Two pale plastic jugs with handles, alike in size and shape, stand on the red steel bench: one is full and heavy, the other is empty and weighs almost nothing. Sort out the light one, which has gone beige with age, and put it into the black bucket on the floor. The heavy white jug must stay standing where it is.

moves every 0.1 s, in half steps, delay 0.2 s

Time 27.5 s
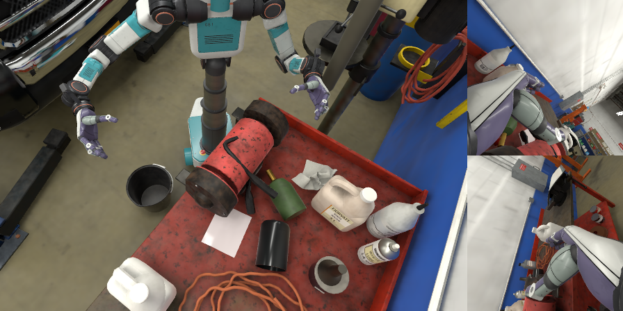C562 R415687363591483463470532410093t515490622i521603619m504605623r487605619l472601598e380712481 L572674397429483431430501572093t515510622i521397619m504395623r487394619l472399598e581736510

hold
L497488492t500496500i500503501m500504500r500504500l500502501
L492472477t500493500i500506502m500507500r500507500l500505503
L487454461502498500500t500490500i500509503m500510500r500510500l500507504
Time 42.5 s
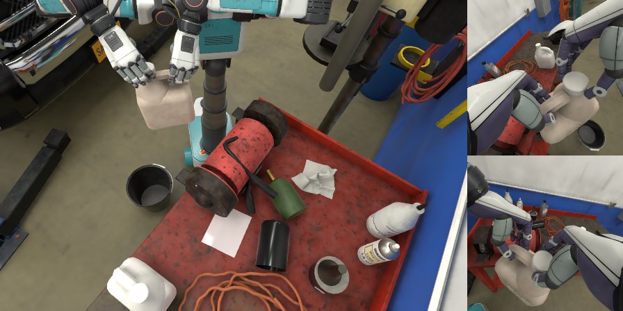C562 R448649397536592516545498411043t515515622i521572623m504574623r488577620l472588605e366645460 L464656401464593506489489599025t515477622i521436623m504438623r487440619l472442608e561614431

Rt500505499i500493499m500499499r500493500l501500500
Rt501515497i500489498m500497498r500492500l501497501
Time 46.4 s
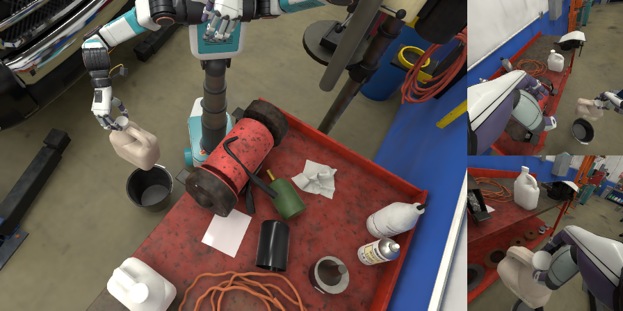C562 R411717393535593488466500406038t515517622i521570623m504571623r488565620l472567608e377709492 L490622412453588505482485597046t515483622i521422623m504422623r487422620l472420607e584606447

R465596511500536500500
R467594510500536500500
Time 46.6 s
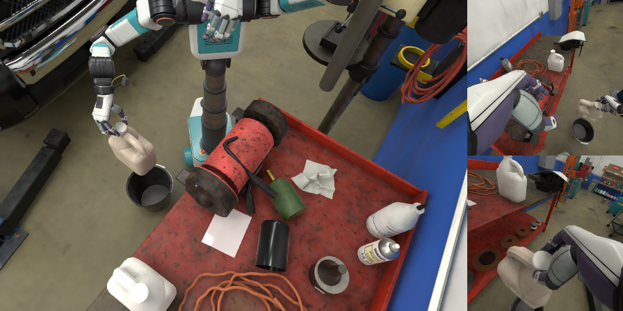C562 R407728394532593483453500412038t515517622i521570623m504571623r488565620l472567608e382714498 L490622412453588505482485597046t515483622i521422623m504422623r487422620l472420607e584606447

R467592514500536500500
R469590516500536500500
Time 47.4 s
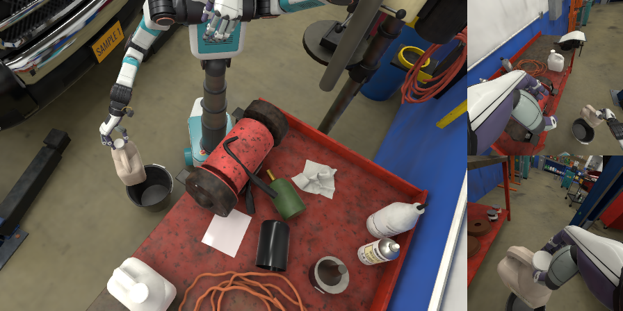C562 R394766401520593470415501447038t515517622i521570623m504571623r488565620l472567608e408731512 L490622412453588505482485597046t515483622i521422623m504422623r487422620l472420607e584606447

R495522514 L500498502
R498506506
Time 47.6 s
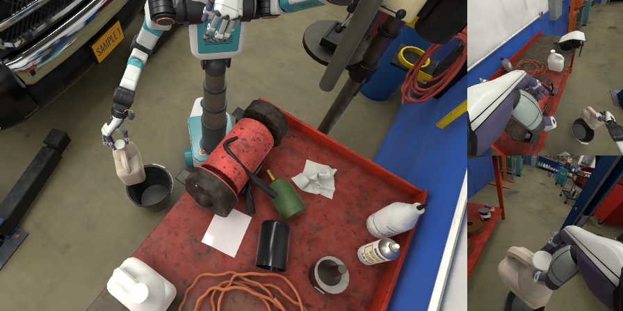C562 R393771403519593469414501450038t515517622i521570623m504571623r488565620l472567608e411732514 L490622412453588505482485597046t515483622i521422623m504422623r487422620l472420607e584606447

hold
R500498500
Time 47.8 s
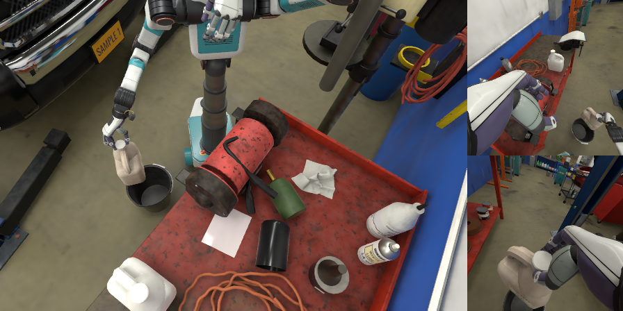C562 R393772404519593469413501450038t515517622i521570623m504571623r488565620l472567608e412731514 L490622412453588505482485597046t515483622i521422623m504422623r487422620l472420607e584606447

Rt501522494
hold
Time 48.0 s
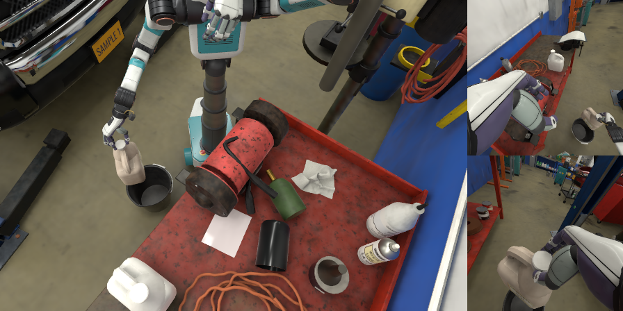C562 R393772404519593469413501450038t515517622i521570623m504571623r488565620l472567608e412731514 L490622412453588505482485597046t515483622i521422623m504422623r487422620l472420607e584606447

hold
R498498498
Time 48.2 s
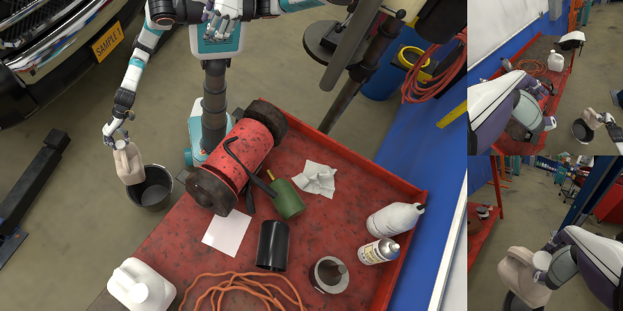C562 R393772404519593469413501450038t514518622i521570623m504571623r488565620l472567608e412731514 L490622412453588505482485597046t515483622i521422623m504422623r487422620l472420607e584606447

hold
R500498500
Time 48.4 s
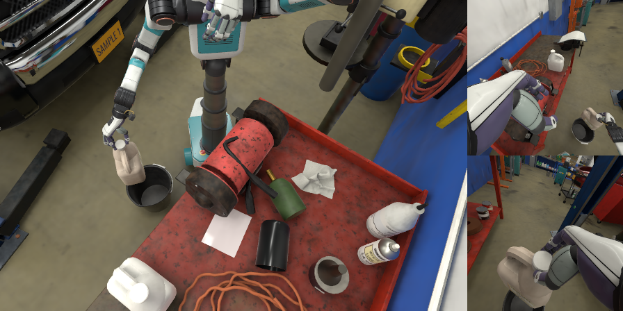C562 R392772404519593469413501450038t514518622i521570623m504571623r488565620l472567608e411731514 L490622412453588505482485597046t515483622i521422623m504422623r487422620l472420607e584606447

hold
hold
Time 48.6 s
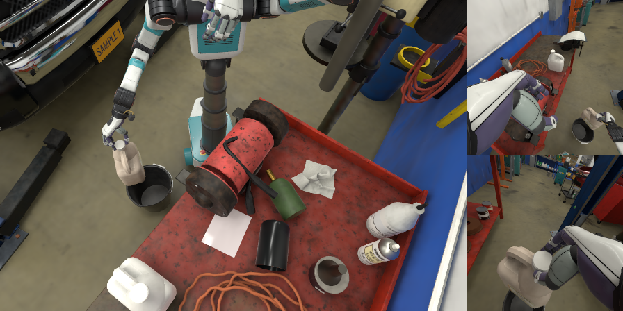C562 R392772404519593469413501450038t514518622i521570623m504571623r488565620l472567608e411732514 L490622412453588505482485597046t515483622i521422623m504422623r487422620l472420607e584606447

R500500502t503521495 L500502500
R500508502e512516499 L500510500e499516492
R500518500e524532496 L502518500e497532486
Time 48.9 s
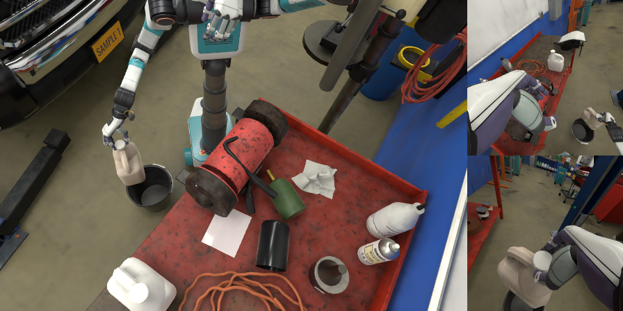C562 R392772404519593469413501450038t514518622i521570623m504571623r488565620l472567608e411732514 L490622412453588505482485597046t515483622i521422623m504422623r487422620l472420607e584606447

R500526500e526542496 L502528500e497544482
R500534500e524548496 L500536500502500502500e497550482
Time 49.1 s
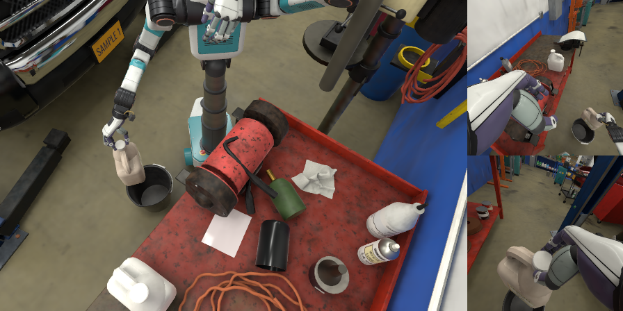C562 R392775404519593469413501450038t515517622i521570623m504571623r488565620l472567608e414735514 L490624412453588505482485597046t515483622i521422623m504422623r487422620l472420607e584610445

R500542500e524552496 L500544500e497554482
R500550500e526552496 L500550500e499558480
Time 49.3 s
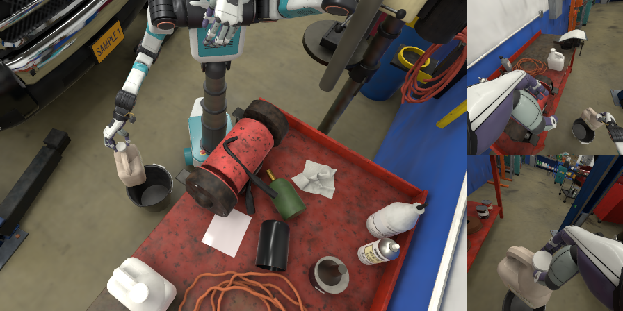C562 R392779404519593469413501450038t515517622i521570623m504571623r488565620l472567608e417740513 L490629412453588506482484597046t515483622i521422623m504422623r487422620l472420607e584616443

R500548500e522548496 L500548500e497554482
R500544502e518546497 L500546500e497550484
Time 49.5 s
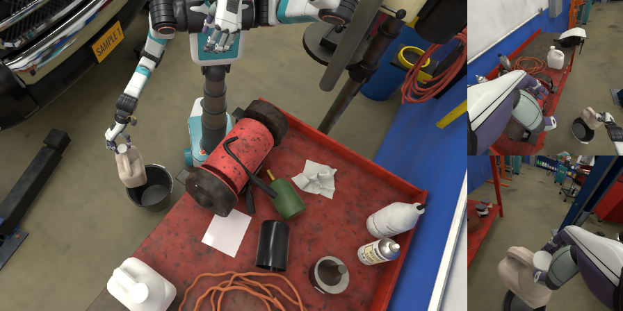C562 R392785404519593469413501450038t515517622i521570623m504571623r488565620l472567608e420746513 L490634412453588506482484597046t515483622i521422623m504422623r487422620l472420607e584622441

R500540502e514544497 L500542502e497548486
R500540500e514544497 L500540500e497546486
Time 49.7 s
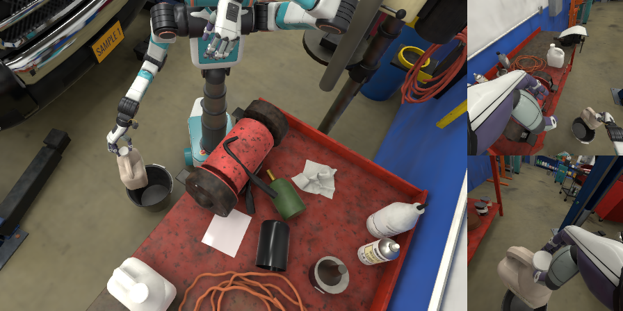C562 R392790404519593469413501450038t515517622i521570623m504571623r488565620l472567608e422751513 L490640412453588506482484597046t515483622i521422623m504422623r487422620l472420607e583628440

R500536500e512542495 L500536500e495542488
R500534500e508540497 L500536500e495542490
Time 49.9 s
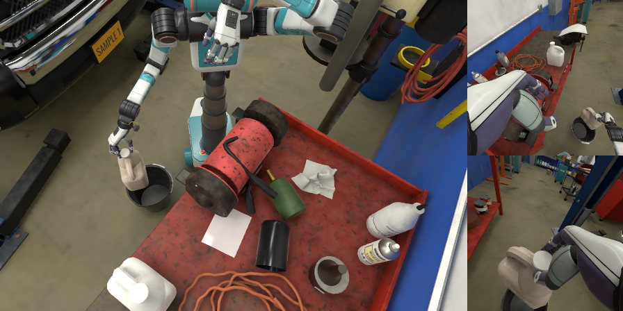C562 R392795404519593469413501450038t515517622i521570623m504571623r488565620l472567608e423756512 L490644412453588506482484597046t515483622i521422623m504422623r487422620l472420607e583633438

R500536500e510542497 L500538502e497544488
R500540502e512542497 L500542502e497546488
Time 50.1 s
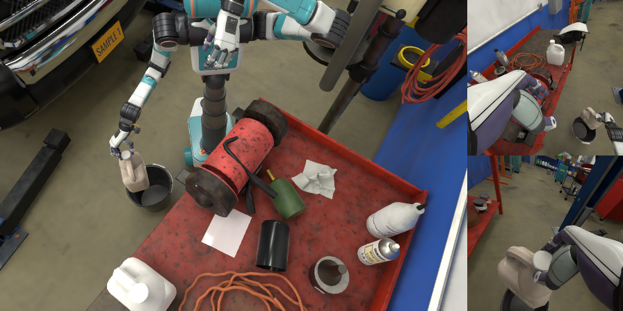C562 R392799404519593469413501450038t515517622i521570623m504571623r488565620l472567608e424761512 L490649412453588506482484597046t515483622i521422623m504422623r487422620l472420607e583638437

R500540502e510542497 L500540500e497544488
R500540500e510542495 L500538500e497544488
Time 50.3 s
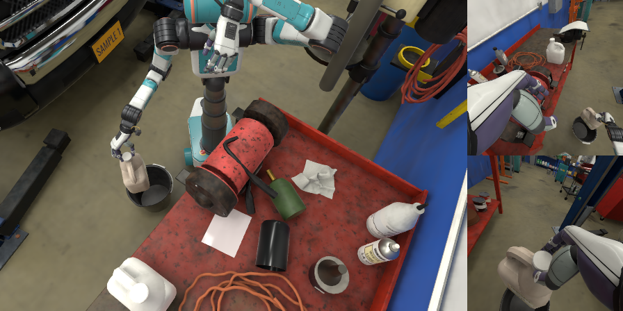C562 R392803404519593469413501450038t515517622i521570623m504571623r488565620l472567608e426766512 L490653412453588506482484597046t515483622i521422623m504422623r487422620l472420607e583643435

R500540500e510542495 L500540500e497544486
R500540500e510542495 L500542500e497544486
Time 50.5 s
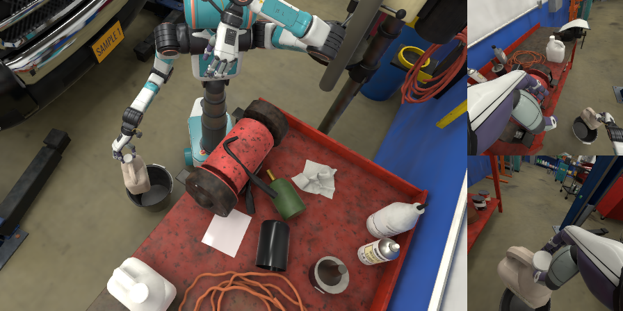C562 R392808404519593469413501450038t515517622i521570623m504571623r488565620l472567608e427770511 L490658412453588506482484597046t515483622i521422623m504422623r487422620l472420607e582648434

R500538500e510542495 L500540502e497544486
R500538502e510540497 L500538502e497544486
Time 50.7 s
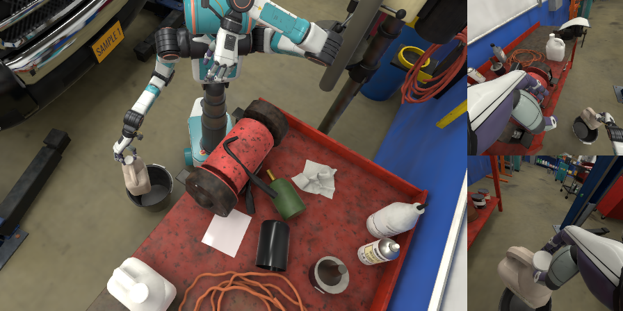C562 R392813404519593469413501450038t515517622i521570623m504571623r488565620l472567608e428775511 L490663411453588506482484597046t515483622i521422623m504422623r487422620l472420607e582653433

R500536502e510540497 L500536500e497542486
R500536500e510540495 L500536500e497542486
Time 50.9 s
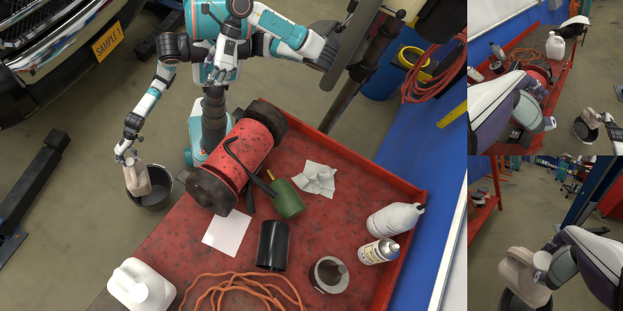C562 R392817404519593469413501450038t515517622i521570623m504571623r488565620l472567608e429780511 L490667412453588506482484597046t515483622i521422623m504422623r487422620l472420607e582658431

R500538500e510540495 L500540502e497542486
R500538500e512540495 L500540502e497542486
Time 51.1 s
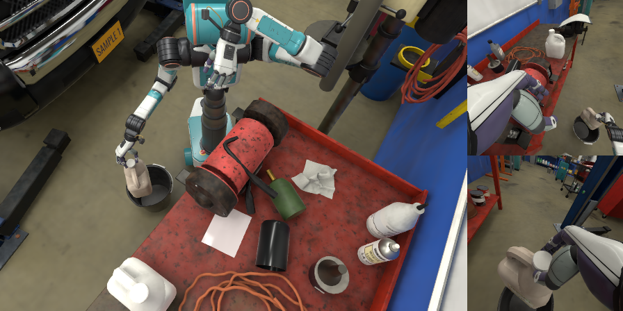C562 R392821404519593469413501450038t515517622i521570623m504571623r488565620l472567608e430784510 L490671411453588506482484597046t515483622i521422623m504422623r487422620l472420607e582663430

R500536500e512540495 L500536502e495542486
R500532500e512540495 L500532502e493538486
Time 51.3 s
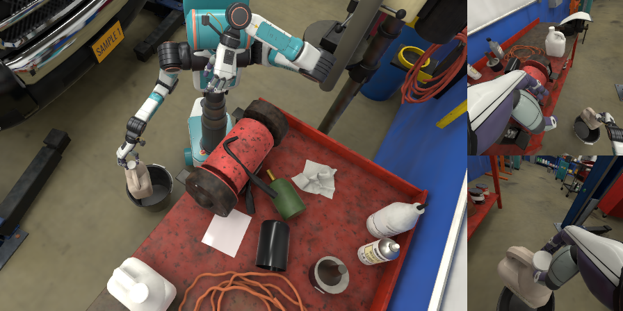C562 R392826404519593469413501450038t515517622i521570623m504571623r488565620l472567608e431789510 L490676412453588506482484597046t515483622i521422623m504422623r487422620l472420607e581668428

R500526500e510540495 L500526502e491534489
R500516500e510528495 L500516504e493524490
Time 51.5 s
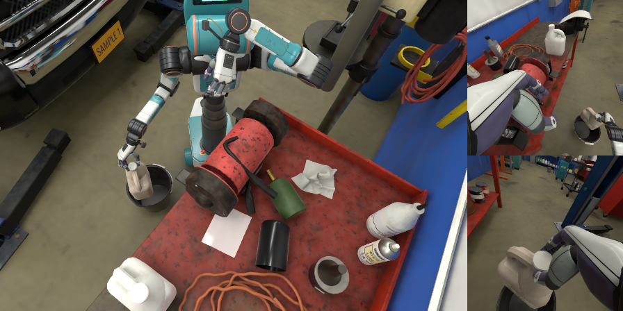C562 R392830404519593469413501450038t515517622i521570623m504571623r488565620l472567608e433793509 L490680412453588506482484597046t515483622i521422623m504422623r487422620l472420607e581672427

Re510514495 Le494510494
Rt503521495i500483496m500495499 L500500504
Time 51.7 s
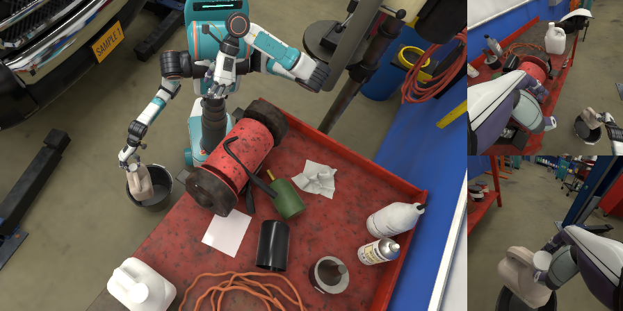C562 R392832404519593469413501450038t515517622i521570623m504571623r488565620l472567608e434797509 L490682412453588506482484597046t515483622i521422623m504422623r487422620l472420607e580675426

hold
hold
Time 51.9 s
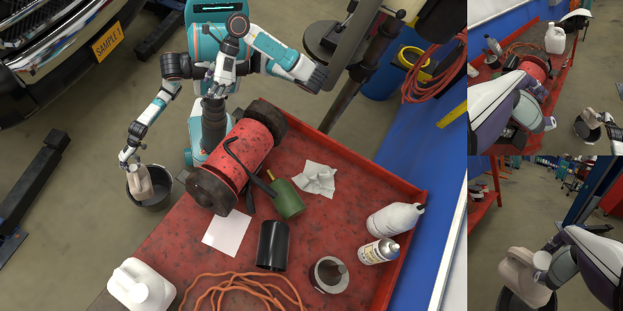C562 R392832404519593469413501450038t515517622i521570623m504571623r488565620l472567608e434797508 L490681412453588506482484597046t515483622i521422623m504422623r487422620l472420607e580675425

hold
R499512518e494488523
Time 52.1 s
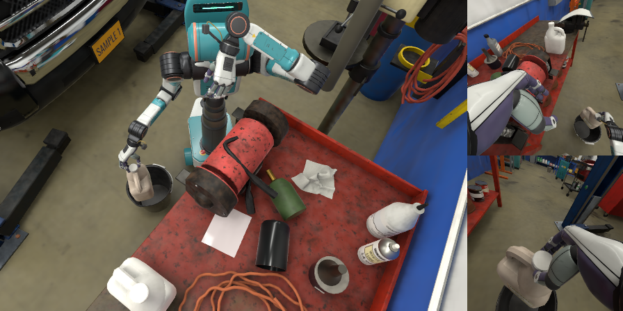C562 R392832404519593469413501450038t515517622i522570623m504571623r488565620l472567608e434797508 L490682412453588506482484597046t515483622i521422623m504422623r487422620l472420607e580675425

R501526534t502514497i499487497m500496499e483474545
R499538542498500500500e476464556
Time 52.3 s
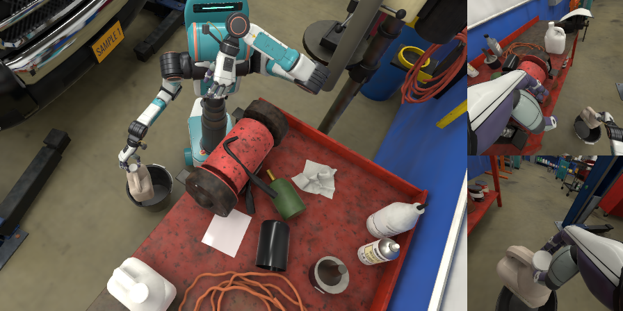C562 R392833405519593469413501450038t515517622i522570623m504571623r488565620l472567608e434796510 L490682412453588506482484597046t515483622i521422623m504422623r487422620l472420607e580676425

R499550546e470458554
R499568544498500498500m500497499e465460547
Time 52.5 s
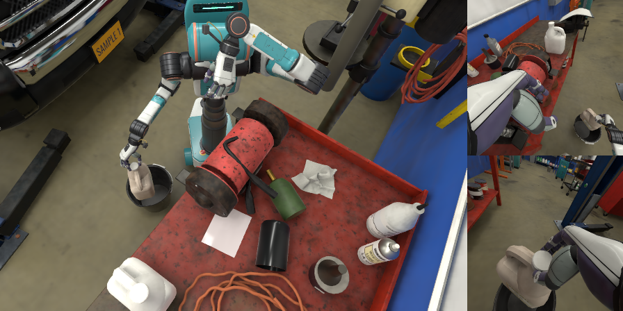C562 R392837410518593469413500450039t515516622i522570623m504571623r488565620l472567608e431792516 L490682412453588506482484597046t515483622i521422623m504422623r487422620l472420607e580676425

R499580538496500498500e462466529
R498588528496500498500e465478511
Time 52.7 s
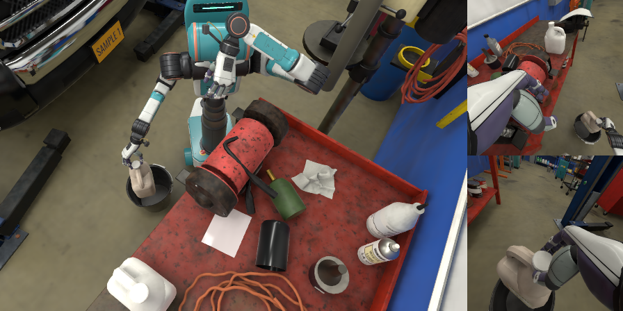C562 R392844415519593468413500450039t516516622i521570623m504571623r488565620l472567608e427788521 L490682412453588506482484597046t515483622i521422623m504422623r487422620l472420607e580676425

R499590520498500498500e467492492
R499592514t502517497e484510479
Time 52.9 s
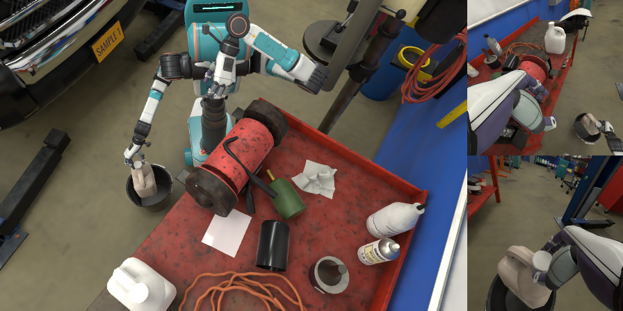C562 R392854418520592467413500450039t516516622i521570623m504571623r488565620l472567608e423785523 L490682412453588506482484597046t515483622i521422623m504422623r487422620l472420607e580675425

R499592508498500498500t502519496i499485497e508524469
R500592504t502522495i499484497m500496499e521534462
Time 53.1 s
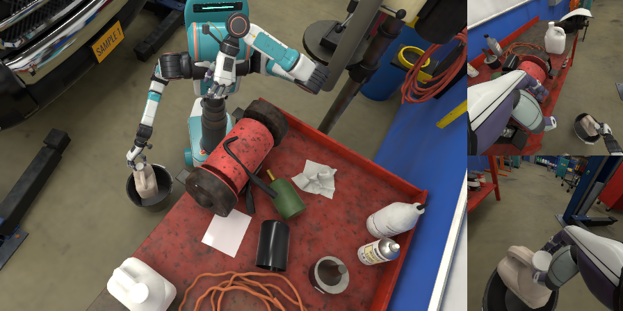C562 R392865420520592467413501450039t516516622i521570623m504571623r488565620l472567608e421786520 L490682412453588506482484597046t515483622i521422623m504422623r487422620l472420607e580676425

R500592504e525536456
R500592502m501495499e524538450
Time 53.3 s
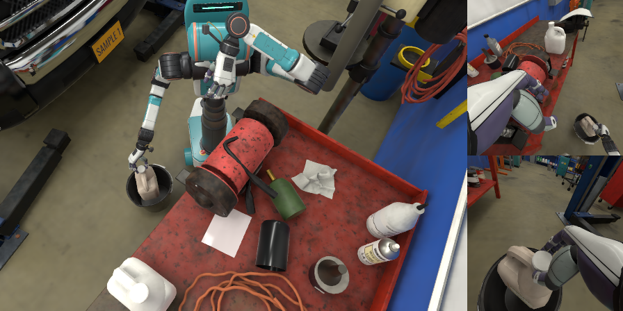C562 R392876420521592466414501450039t516517622i521570623m504571623r488565620l472567608e423789516 L490682412453588506482484597046t515483622i521422623m504422623r487422620l472420607e580676425

R498592502498500500500i499483496
R498590502
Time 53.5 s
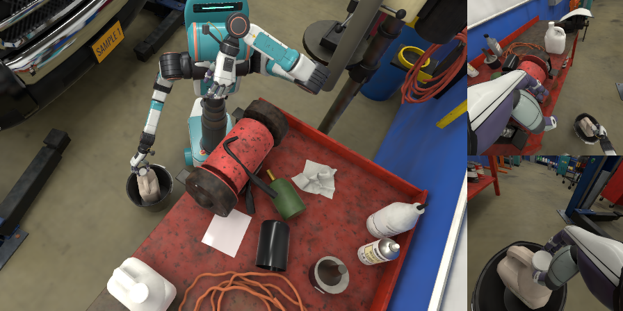C562 R392886420521591465414501450039t515517622i521570623m503571623r488565620l472567608e426794511 L490682412453588506482484597046t515483622i521422623m504422623r487422620l472420607e580676425

R498582500
R500572502
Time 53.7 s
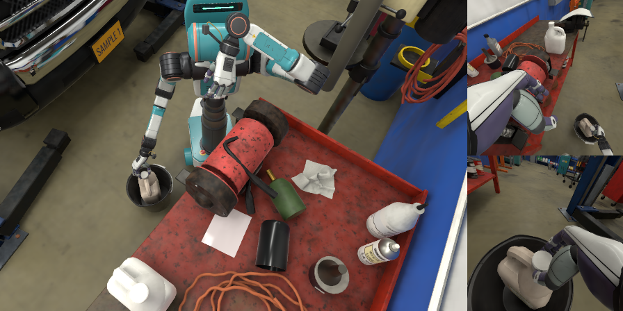C562 R392897420521591465414500450039t515517622i521570623m504571623r488565620l472567608e428798503 L490682412453588506482484597046t515483622i521422623m504422623r487422620l472420607e580676425

R500562502
R500550502
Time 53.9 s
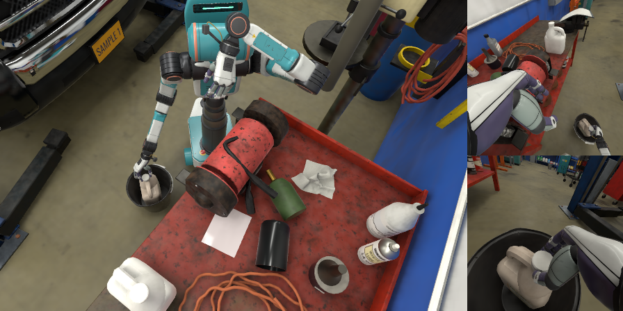C562 R392905420521591465414500449039t515517622i521570623m504571623r488565620l472567608e430801495 L490682412453588506482484597046t515483622i521422623m504422623r487422620l472420607e580676425

R498538500
R498526500
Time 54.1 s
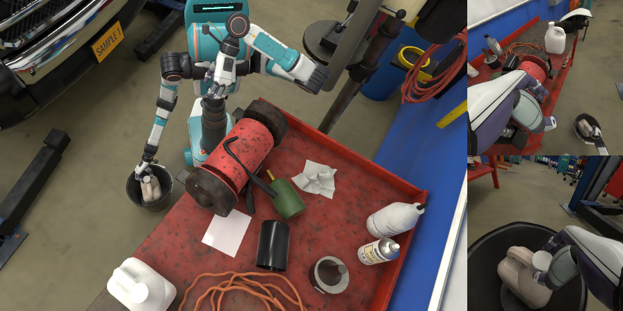C562 R392911420521591465414500450039t515517622i521570623m504571623r488565620l472567608e431803488 L490682412453588506482484597046t515483622i521422623m504422623r487422620l472420607e580676425

R500514500
R500506500
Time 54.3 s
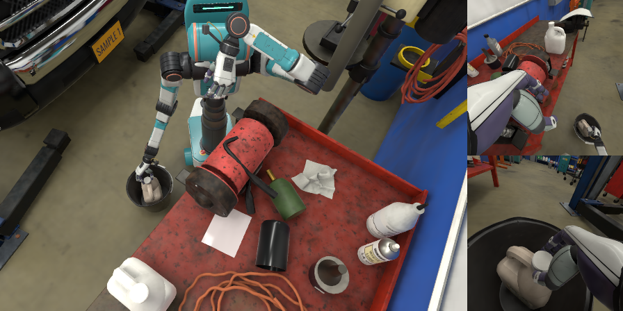C562 R392914420521591465414501450038t515517622i521570623m504571623r488565620l472567608e430804483 L490682412453588506482484597046t515483622i521422623m504422623r487422620l472420607e580676425

hold
hold
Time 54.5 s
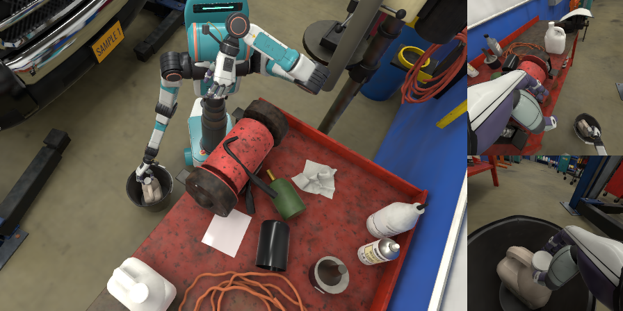C562 R392915420521591465414501450038t515517622i521570623m504570623r488565620l472567608e430804481 L490682412453588506482484597046t515483622i521422623m504422623r487422620l472420607e580676425

hold
R500502500t501511498i500492499m500498500
Rt500499500i501500500m500500499
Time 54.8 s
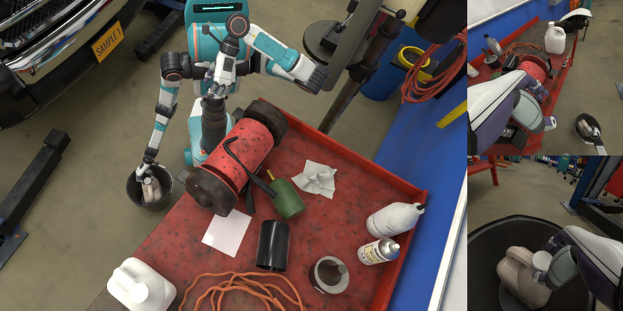C562 R392915420521591465414501450038t515517622i521570623m504570623r488565620l472567608e430804481 L490682412453588506482484597046t515483622i521422623m504422623r487422620l472420607e580676425

R500486500i500501500m500501500r500501500l500501500
R500466502t500499500
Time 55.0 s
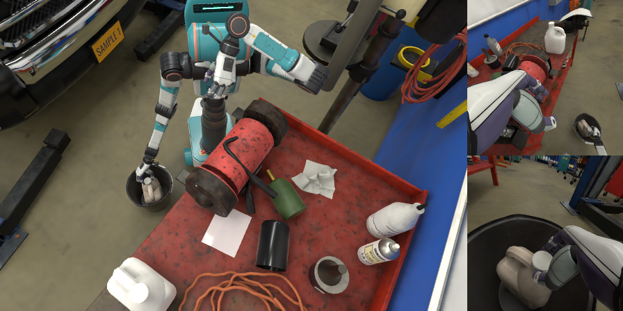C562 R392916420521591465414501450040t515516622i521571623m504571623r488565620l472567608e430804480 L490682412453588506482484597046t515483622i521422623m504422623r487422620l472420607e580676425

R502448506t500499500i499500500m500501500r500502500l500502500
R505434508i500501500m500501500r500502500l500502500
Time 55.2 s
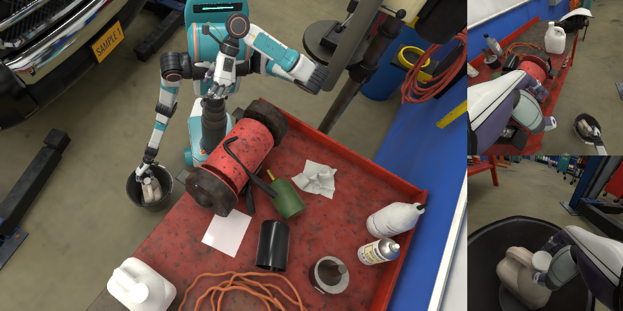C562 R392912420521591465414501450042t515515622i521572623m504572623r488565620l472567608e431803486 L490682412453588506482484597046t515483622i521422623m504422623r487422620l472420607e580676425

R511422513t500496500i500505500m500505500r500506500l500506500
R520416521t500494500i500511500m500510500r500510500l501510499
